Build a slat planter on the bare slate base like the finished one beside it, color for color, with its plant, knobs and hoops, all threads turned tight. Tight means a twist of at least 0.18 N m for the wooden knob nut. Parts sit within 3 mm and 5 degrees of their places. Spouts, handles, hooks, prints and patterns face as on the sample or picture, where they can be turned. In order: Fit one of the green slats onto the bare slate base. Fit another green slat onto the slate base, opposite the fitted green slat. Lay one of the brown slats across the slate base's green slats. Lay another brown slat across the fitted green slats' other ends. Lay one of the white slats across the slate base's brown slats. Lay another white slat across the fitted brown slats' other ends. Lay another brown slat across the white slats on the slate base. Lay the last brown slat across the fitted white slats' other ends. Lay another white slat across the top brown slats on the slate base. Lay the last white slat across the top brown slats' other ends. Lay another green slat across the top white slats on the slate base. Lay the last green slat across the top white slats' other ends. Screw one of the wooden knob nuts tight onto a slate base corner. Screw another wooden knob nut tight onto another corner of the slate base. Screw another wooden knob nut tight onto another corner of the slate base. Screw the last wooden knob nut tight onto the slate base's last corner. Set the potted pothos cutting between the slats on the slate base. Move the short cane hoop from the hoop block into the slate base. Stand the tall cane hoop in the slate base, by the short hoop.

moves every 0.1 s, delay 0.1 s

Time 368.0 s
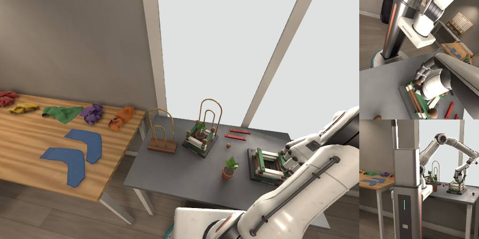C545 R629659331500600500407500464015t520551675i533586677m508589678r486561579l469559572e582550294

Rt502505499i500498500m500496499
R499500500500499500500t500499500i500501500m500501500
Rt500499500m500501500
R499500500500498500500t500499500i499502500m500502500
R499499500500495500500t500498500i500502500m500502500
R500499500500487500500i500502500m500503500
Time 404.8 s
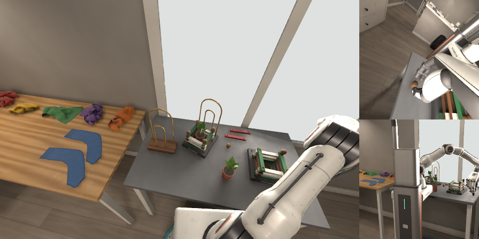C545 R663683332500600500462500407032t521540676i534594678m509593677r486557594l470556584e597575307

R500510500
hold
R499500499
hold
hold
Rt500501500i500497500m500498500
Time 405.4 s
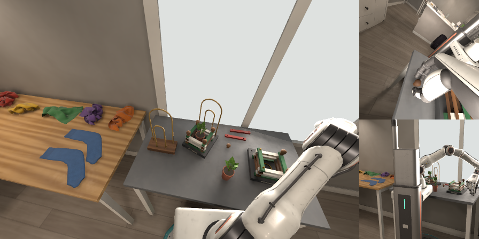C545 R664687332500600500462500407032t521540676i534594678m509593677r486557594l470556584e598577308

Rt500504500i500495500m500496500
hold
Ri500495500m500496500
Rt500503500i500495500m500496500
Ri500495500m500496500
Rt500503500i500495500m500496500
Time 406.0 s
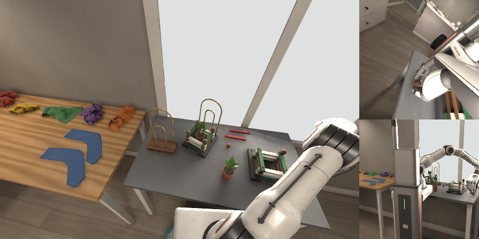C545 R664687332500600500462500407022t521544676i534587678m509588678r486557594l470556584e598577308

Rt500498500i500495500m500501500
Rt500501500i500499500m499500500
Rt501507499i499498499m499497499r500500499l501500499
Rt501513497i499497498m499494498r500500496l501501496
Rt501510497m500495498
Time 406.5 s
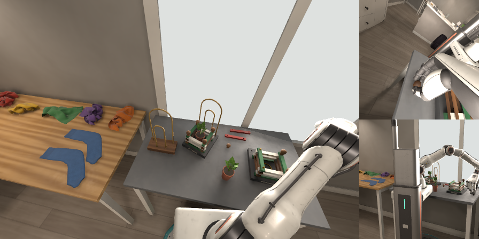C545 R664687332500600500462500407019t521545677i534582678m509587678r486557594l470556584e598577308

Rt501510497i499496499m500494498r500500496l501501496
Ri499496499r500500496l501501497
Rt500509498r500500496l500501497
Rr500501496l500500497
Rr499501496l500501497
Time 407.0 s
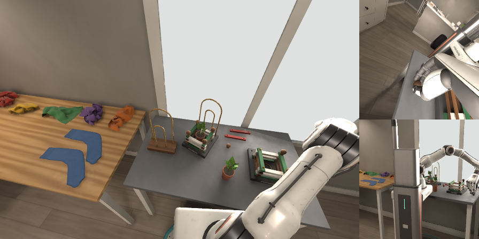C545 R664687332500600500462500407016t522547676i533582678m509586678r486557587l470557578e598577308

R499498499
R499493499t500510497r499501496l500501497
R498484500500498500500
R496471500500492500500m500494497r500501497l500501497
R492460500500485500500t500511497i499495498m500493497r500502498
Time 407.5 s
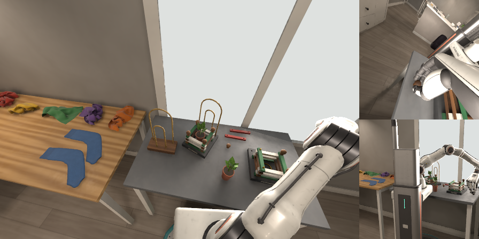C545 R664685332500600500462500407016t522547676i533582678m509586678r486558582l469558574e597575308

R486455500500479500500t500513496i499494498m500492497
R480457501500475500500t500514496m500492497r500502499
R475462502499474500500
R472467502499474500500
R470473503499473500500r499501500
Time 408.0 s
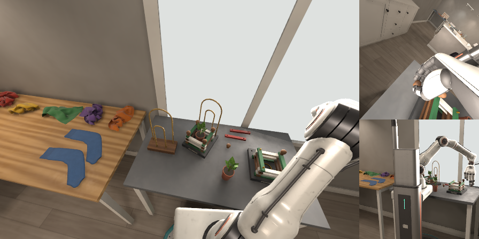C545 R655662333500600501503501400016t521547676i534582678m509586678r486560579l469559572e581554302

R469476502499473500500
R468479502499474500500
R467482503500475500500
R466485503500475500500
R466487503500474500500
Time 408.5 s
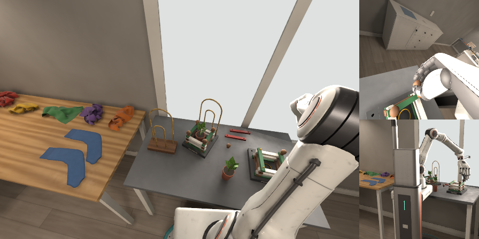C545 R638650335500600500552500415016t521547676i534582678m509586678r485561579l469559572e559537289

R466489503500474501500
R465491503500474501500
R466493503500474501500
R466495503500474501500
R467499503500473500500
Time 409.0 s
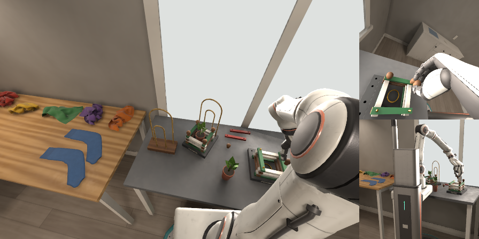C545 R621644337500600500584500446016t521547676i534582678m509586678r485561579l469559572e542530271

R468503503500474500500
R472510503501478501500
R476516503501482501500
R486517501501490501500
R495514500
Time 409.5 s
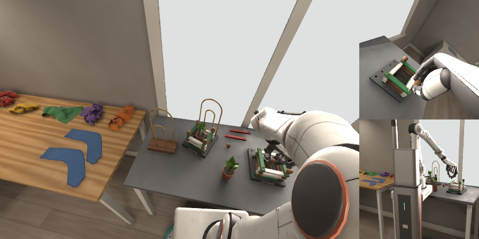C545 R603648339501600500600499494016t521547676i534582678m509586678r485561579l469559572e534529256

R500508500
R500503500500501501500
hold
hold
hold
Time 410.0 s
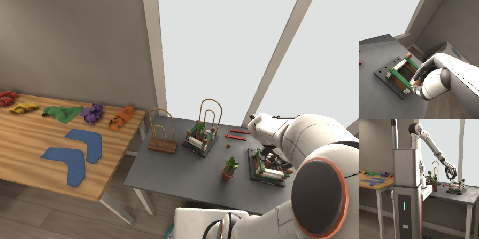C545 R602652339500600500600500496016t521547676i534582678m509586678r485561579l469559572e534529257

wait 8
R501500500i499495498m499491496
hold
hold
hold
R499503500
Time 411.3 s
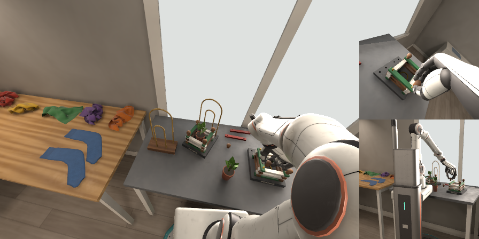C545 R602652339500600500600500496016t521547676i534581677m508586678r485561579l469559572e535529258

R498507499
R499509499
R500507500
R500507500
R500507500
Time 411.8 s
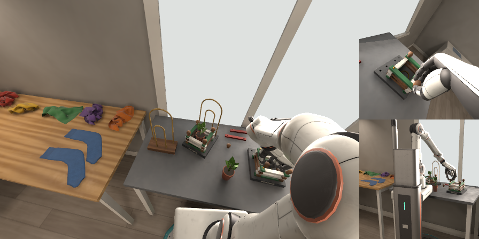C545 R601656339500600500600500496016t521547676i534581677m508586678r485561579l469559572e535529260

R500507499
R500505499
R500503500
Rt499515495i499497499
hold
R501501499
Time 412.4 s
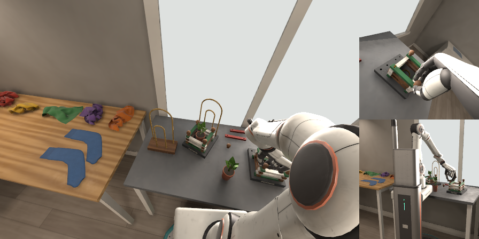C545 R601659340500600500600500496015t522546676i533581677m508585677r485561579l469559572e537529262

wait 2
R499501499500506500500t500519495i499496499m500491497
R497500499500513500500t500520494i499495499m500491496
R498501500500523500500m500490496
R499501500500532500500i499493498
R500500500499540501500t500518494m500488495
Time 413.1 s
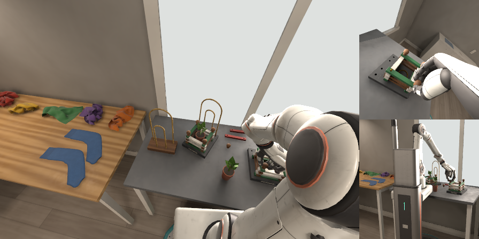C545 R601658340501600501597500477015t521548676i533582678m508587677r485561579l469559572e538529267

R501500501499544501500
R501500501500545501500
R501500501500545500500
R501500501500546501500
R501500501500545501500
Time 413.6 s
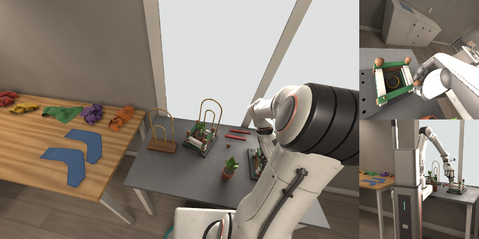C545 R602659339501600500542499409015t521548676i534581678m509587678r485561579l469559572e547534288

R501500500501546501500
R501500501501545500500
R501500501501545500500
R501500500501546501500
R501500500501546501500
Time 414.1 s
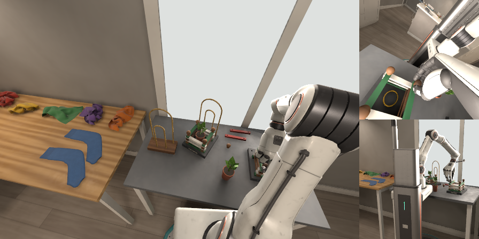C545 R602659339501600499457500410015t521548676i534582678m509588678r485561579l469559572e560541298

R500500500501543500500
R500500500502534500500
R501499501502524500500
R501499501502513500500
hold
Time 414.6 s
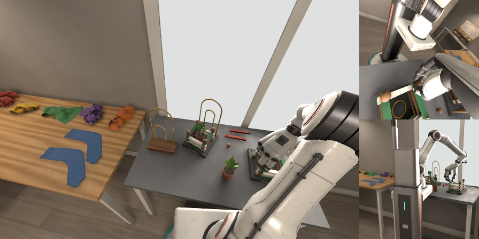C545 R602659338500600499412499452015t521549676i534582678m509588678r485561579l469559572e568542295

hold
R501498502t501512496i498495498m500490496
R501497501500498500500t500504499i499498499m500496499
R501497501500497499500t500499500i500501500m500501500
R501498501501495499500t500499500
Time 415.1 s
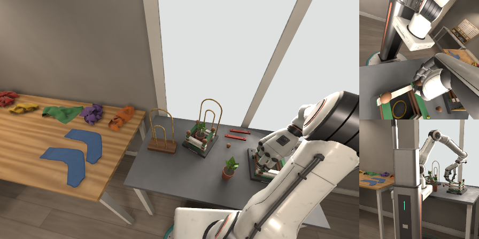C545 R603659338499600499412499453016t521548676i534583678m509588678r485561579l469559572e568542294

R501498501501486500500t500498500i500501500m500501500
R501498502501476500500t500497500i500501500m500501500
R500499502500465500500t500496500i500503499m500503499
R499499502500456499500i500503499m500503499
R499499502500453499500t500499500
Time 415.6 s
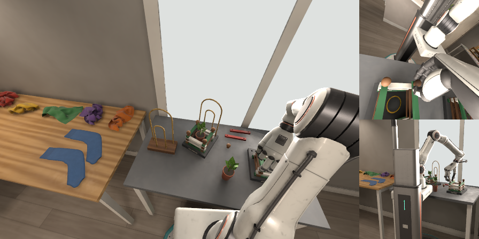C545 R603658338499600500441500419024t521544676i534587678m509593678r485561579l469559572e565542297

R498499502500451500500m500501500r501499501l500499501
R498499501499451500500t500499500i499503500m500498500r501496504l500498505
R498499501499452499500r501497509
R498499500500451499500t500498501r500498509l501498508
R497498500500451499500r500499504l500499505
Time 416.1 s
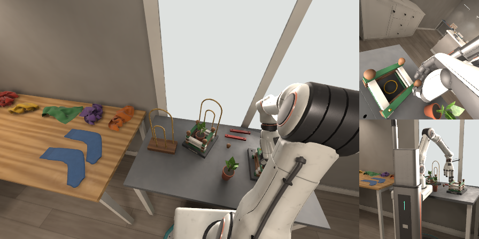C545 R602659339499600500519500402027t521543676i534591677m509593678r487557584l469557576e552537294

R497498499500453499500r499500503l500500504
R497499499500452500500r499500503l501500502
R498499499500452500500l501500502
R498499498500453499500r500500503l501500502
R497499498501463499500l501499502
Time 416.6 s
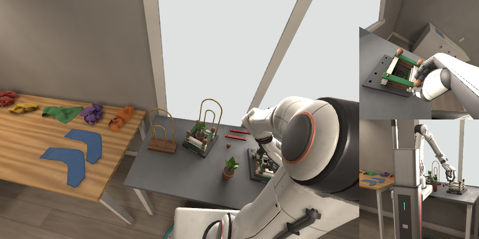C545 R601659340499600499593500464029t521541677i533591678m509592678r486557592l469556583e541530274

R497499498501474500500r500500502
R499499499501487500500
hold
hold
hold
Rt501503500i500499500m500498500
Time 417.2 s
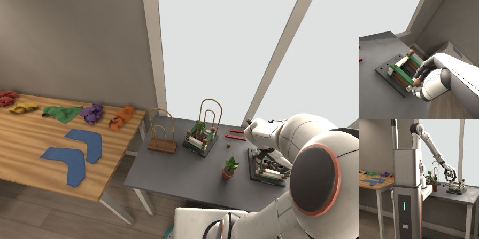C545 R600658339500600500600500496029t521541677i533591678m509592678r486557594l470555584e536529261

Rt501505500i500497500m500496500
R500499500500501500500t501505500m500496500
Rt500505500i500497500m500499500
R500500500500502500500t500504500i500497501m500501500
R500500500500505500500t500504500i500497501
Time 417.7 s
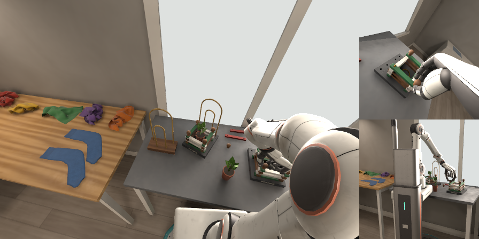C545 R600658339500600500600500495021t522547677i533588678m509590678r486557594l470555584e536529261

R501500501500514500500t500499500i500496500
R501500501500524500500t500505499i500498499m500497499
R502500501499535500500t501513496i499495498m500493498r500501496l500501497
R502499501499544500500t502521493i498493497m499490496r500500496l501500496
R502500501499547500500t503522492i498492497r500500496l501501496
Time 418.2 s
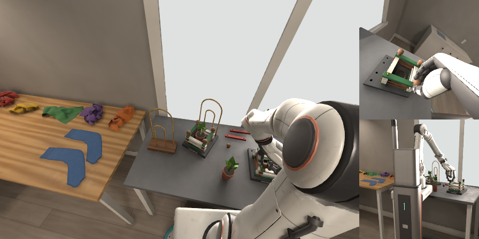C545 R601658339500600501591500460018t521548677i534585678m509589678r486557593l470556584e540530272

R503500500500547500500t503522493i499491497m499490496r500500496l501501496
R503499500500548500500r500500496
R503499499500548501500t503520493r500501496l500501497
R503499499500547501500r500501496l500501497
R503499498500548501500
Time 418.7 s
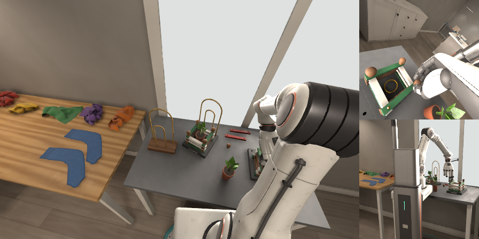C545 R602658339501600500524500403015t521550676i534584677m508589678r486557586l470557578e551536293

R502499498500548501500r500501496l500501497
R502499498501547500500
R501499497501548500500r499501497l500501497
R501499497501545500500
R500499498501536501500r499502498
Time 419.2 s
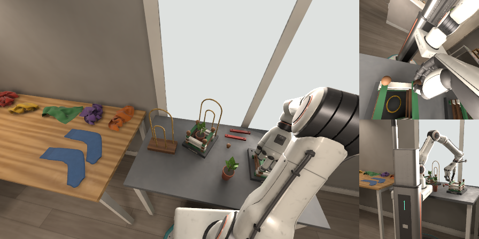C545 R603659338501600499430500428015t522551676i534584677m508589678r486559581l469559573e564542297

R500499498502524501500
R500499499501513500500
hold
Rt501516495i498493498m500491497r500501499
Rt501514496i498494498m500492497
Rt501511497i498495499m500493498
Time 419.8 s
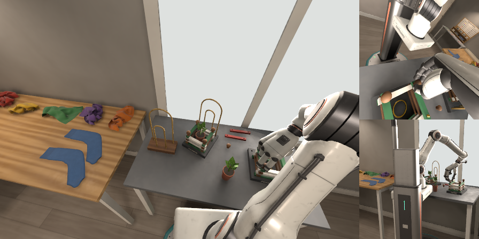C545 R603658338500600499411500453015t522551676i534585678m508590678r486561579l469559572e568542294

Rt500504499i500498499m500498499
R499499500501499500500t500500499i501500500m500501500r500499500
R499499500501497500500t500499500i500501500
R500499500500494500500t500498500i500502500m500502500
R500500500500486500500t500498500i500502500m500502500
R500500501500476499500t500496500i500504500m500504500
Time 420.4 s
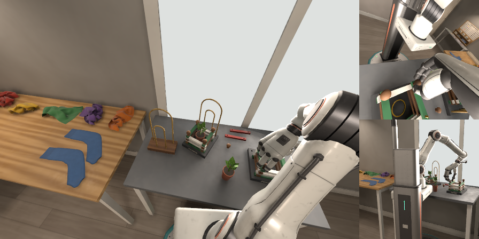C545 R603658338500600500415500447020t522548676i535587678m508592678r486560579l469559572e568542294

R499500501500465499500t500497500
R499499501500457500500r500500501l500500501
R498499501499453500500t500497500m500499500r500500505l500499502
R498499501499452499500t500496500i499501500m501497500r500499505l501497507
R498500501500453499500r500498510l501498505
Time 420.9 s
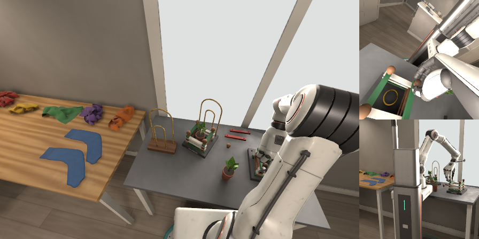C545 R603658339499600501466500406027t522545676i535591678m508595678r486559581l468559573e560541297

R498499500500452499500l501498507
R498499500499452499500r500499506l501499506
R497499500499452499500r500500503l501498504
R497499499500452500500r500500502l501500502
R498499498500451500500
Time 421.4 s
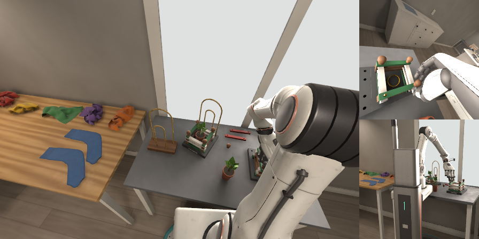C545 R601659340500600500561500421030t522541676i534591678m509593678r486557592l470555583e547534288

R498499498500452499500
R497500498501455499500l500500501
R497500498501463500500r500500501
R498499497501475500500
R500499498501487500500
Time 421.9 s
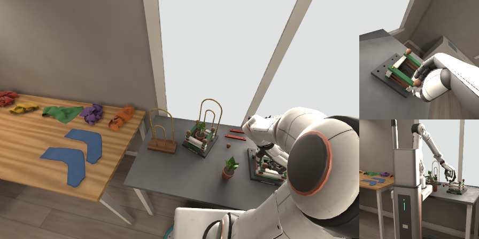C545 R600658340500600500599500490029t522541676i534592678m509592678r486557593l470555584e538529265

hold
R500500500
hold
Rt500502500i500497500m500497500
Rt500504500i500495500m500494500
R500499500500501500500
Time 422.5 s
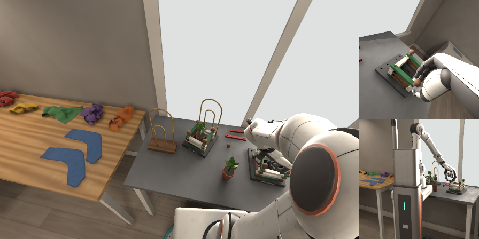C545 R600658339500600500600500496029t522541676i534591678m509592678r486557594l470555584e536529261

Rt500503500i500495500m500500499
R500500500500501500500t500503500i500495500
R500500500500502500500t499503500i500498500m500500499
R500500500500505500500t499503500i500500499
R500500500500514500500i499497499
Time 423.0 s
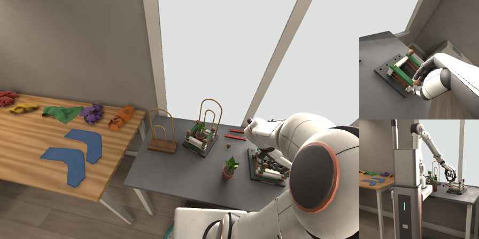C545 R600658339500600500600500494020t522546676i534585679m509590678r486557594l470555584e536529262

R500499501500524500500t501509497i499492498m499495498r500500497l501500498
R501499501499535500500t502516495i498489497m499492497r500500496l501501496
R502500501499543500500t503518494i498488496m499490496r500500496
R502500501499547500500r500500496l501501496
R502500500500548500500t503518494m500491497r500500496l501501497
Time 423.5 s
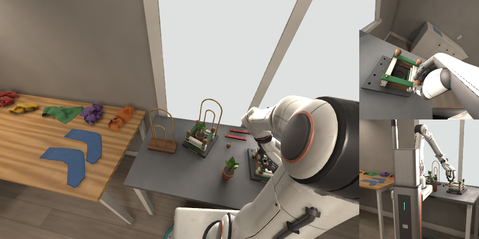C545 R601658340500600501583500444016t521549676i534583678m508589677r486557590l470556581e542530277

R502499500500548500500r500501496l501501497
R503499500500548501500r500501496l500501497
R503499499500547501500
R502499499500547501500m500490496r499501496l500501497
R502499499501548500500
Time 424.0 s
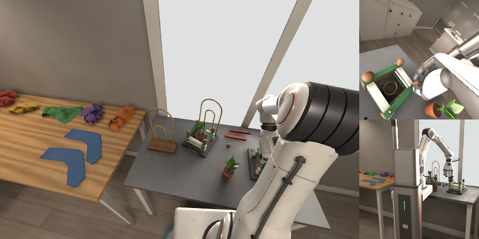C545 R602658339501600500506500400015t521549676i534583678m509589678r486558584l470558576e554538295

R502499498501548500500r499501497l500501497
R501499498501548500500
R501499498501545501500r500502498l500501498
R501499498502536501500
R500499499502525500500
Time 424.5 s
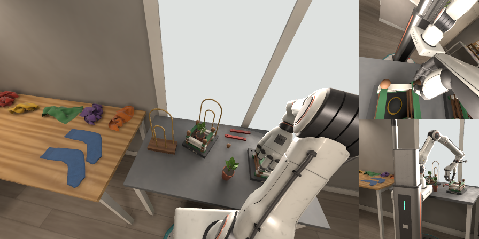C545 R602659338500600499425499434015t522550676i534583678m509589677r486559580l469559573e566543297

R500499499501512500500
hold
hold
R500499500t501509497i499494498m500495498
R500499500501498499500t500499500i500499500m500499500
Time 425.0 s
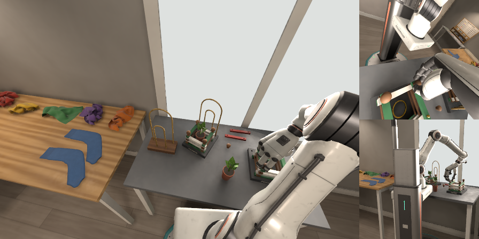C545 R603659338499600500411499454015t522550676i534583678m509589677r486560580l469560572e568542294

R500499500501497499500i500501500m500501500
R500499500500494499500t500498500i500502500m500502500
R501499501500485500500t500498500i499502500m500502500
R500500501500476500500t500497500i499502500m500502500
R500500501500465500500t500497500i499502499m500503499
